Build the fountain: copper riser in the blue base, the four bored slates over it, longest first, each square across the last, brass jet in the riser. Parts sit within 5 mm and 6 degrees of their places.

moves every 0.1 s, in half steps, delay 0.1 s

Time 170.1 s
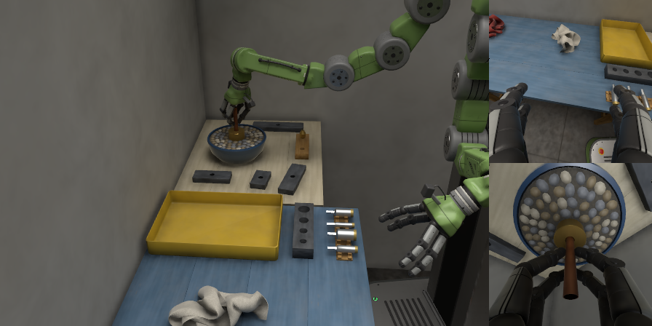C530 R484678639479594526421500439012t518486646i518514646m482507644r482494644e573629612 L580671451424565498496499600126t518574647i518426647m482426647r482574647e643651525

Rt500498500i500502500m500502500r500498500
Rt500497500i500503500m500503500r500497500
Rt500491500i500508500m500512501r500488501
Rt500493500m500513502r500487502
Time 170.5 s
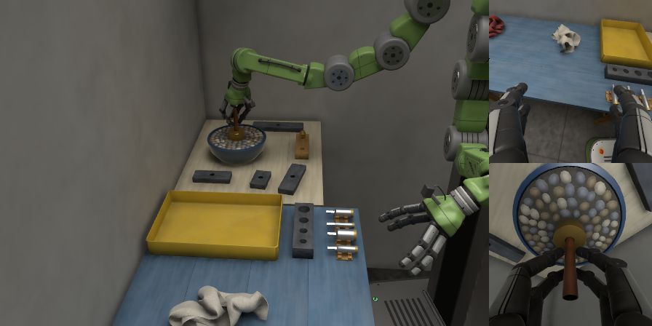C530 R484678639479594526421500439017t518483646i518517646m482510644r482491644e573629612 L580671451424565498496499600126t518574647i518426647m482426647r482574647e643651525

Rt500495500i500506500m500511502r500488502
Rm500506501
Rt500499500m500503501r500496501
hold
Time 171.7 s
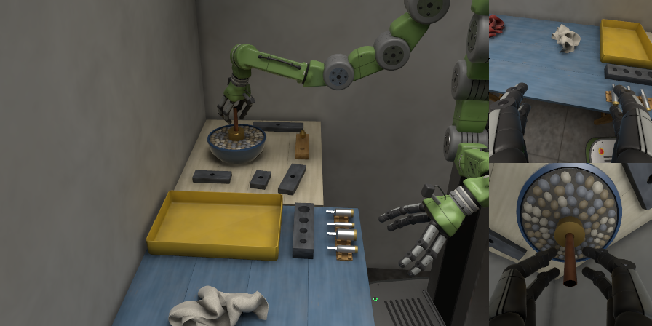C530 R484673639479594526421500439041t518471646i518528647m482528647r482472647e572627612 L580671451424565498496499600126t518574647i518426647m482426647r482574647e643651525

R518414517500496500500
R535436537500492500500e509500520 Le500498500
R554478556499484498500
R565518569499476498500
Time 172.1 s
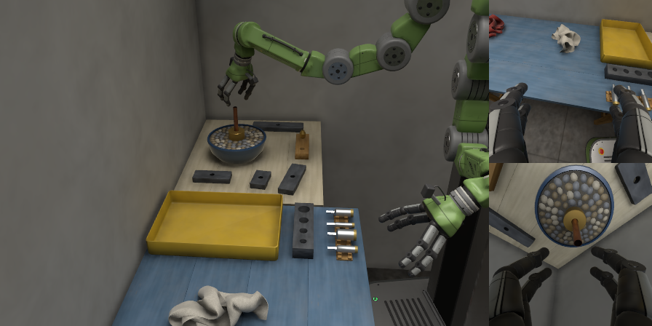C530 R487656643478594526423499436064t518460646i518540647m482540647r482460647e573624614 L580671451424565498496499600126t518574647i518426647m482426647r482574647e643651525

R568546572501470497500
R566554571502468499500
R562558566504468499500
R561558562504468499500
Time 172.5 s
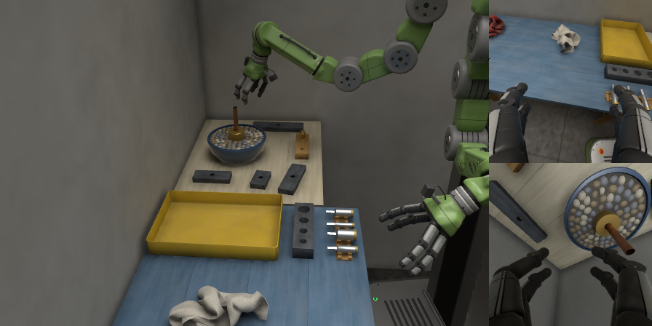C530 R501664658474594521438500421064t518460646i518540647m482540647r482460647e585634621 L580671451424565498496499600126t518574647i518426647m482426647r482574647e643650525

R558560561502468499500
R559564563501468496500
R558566561499468492500
R555568558497468491500
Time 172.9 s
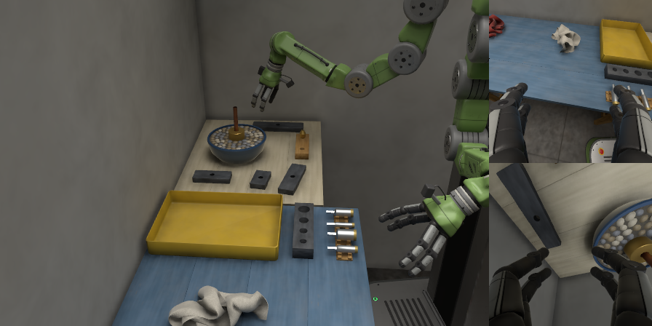C530 R513678671471595515459502409064t518460646i518540647m482540647r482460647e595641625 L580671451424565498496499600126t518574647i518426647m482426647r482574647e643650525

R552572555495470491500
R547570552495474491500
R538560538496484493500
R525546523499492496500
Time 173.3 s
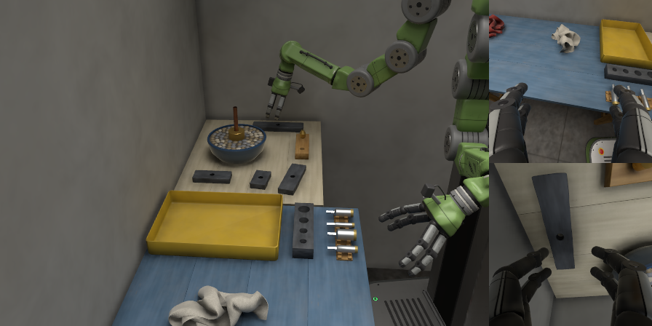C530 R524693683475597505481500402064t518460646i518540647m482540647r482460647e599643631 L580671451424565498496499600126t518574647i518426647m482426647r482574647e643650525

R514526510
R507510502
hold
R501500497
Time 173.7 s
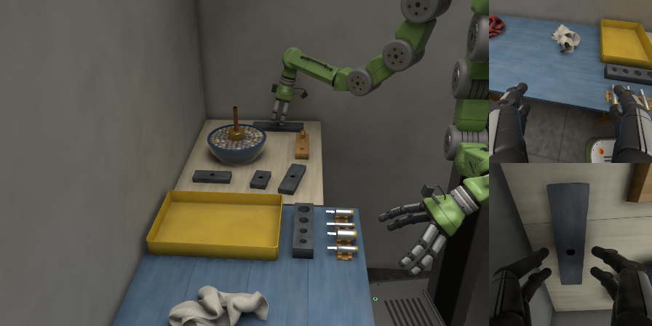C530 R528701687477597503484499401064t518460646i518540647m482540647r482460647e599643633 L580671451424565498496499600126t518574647i518426647m482426647r482574647e643650525

hold
hold
hold
R502514499
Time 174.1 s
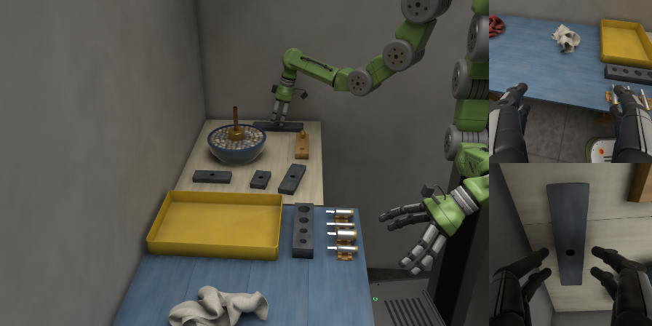C530 R527701687477597503484500401064t518460646i518540647m482540647r482460647e599643633 L580671451424565498496499600126t518574647i518426647m482426647r482574647e643650525

R501532497t500503500i500497500m500497500r500503500
R501536497t500506499i500492499m500492499r500508499
R502528499t500502500i500498500m500498500r500502500
R504516499t500507500i500491499m500491499r500509499
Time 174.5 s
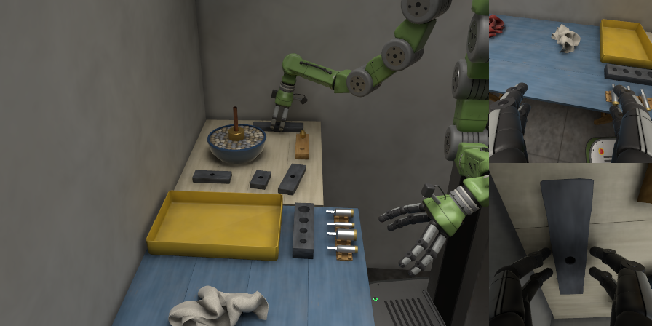C530 R527708687477597503484500401055t518464646i518535646m482536646r482465646e599644633 L580671451424565498496499600126t518574647i518426647m482426647r482574647e643650525

Rt500498500i500502500m500502500r500498500
Rt500498500
Rt500504500i500494500m500494500r500506500
Rt500517497i500478495m500477495r500523495
